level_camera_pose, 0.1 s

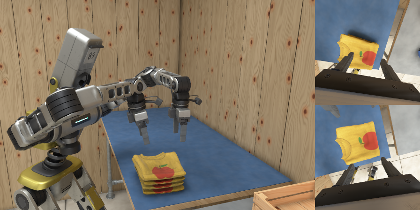R -49 376 953, 19 98 9, 24 4 -97, 78. L 92 379 988, -1 100 4, 24 4 -97, 79. Base. Camera 611, 0 25 97, 100 -1 0
R488594488519598509524504403078 L523595497499600504524504403079 B500500500

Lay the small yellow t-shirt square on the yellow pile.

R487592490519598509524504403078 L522593499499600504524504403079
